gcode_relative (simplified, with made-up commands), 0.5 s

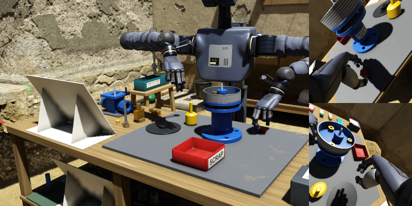R 542 -44 209, 0 0 -100, 75 67 0, 14, tips 16 34 123, 23 62 124, 6 64 124, -10 40 65, -21 40 59. L 417 281 48, 0 0 -100, -86 52 0, 46, tips 15 -16 124, 24 -77 125, 6 -77 125, -10 -40 66, -22 -39 59. Camera 1776 532 536, -84 -47 -27, -48 88 -5

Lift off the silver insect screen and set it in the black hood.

T1 G91 G1 X20.7 Y106.1 Z31.9 A-0.3 B0.0 C-6.9 S21.8
T1 M100 (thumb) -0.4 -1.3 -0.4
T1 M100 (index) 0.3 1.6 0.0
T1 M100 (middle) -0.5 0.4 -0.1
T1 M100 (ring) 0.0 0.9 -0.1
T1 M100 (little) -0.3 -1.3 -0.1
T2 G91 G1 X0.0 Y0.0 Z0.0 A0.0 B0.0 C0.0 S45.5
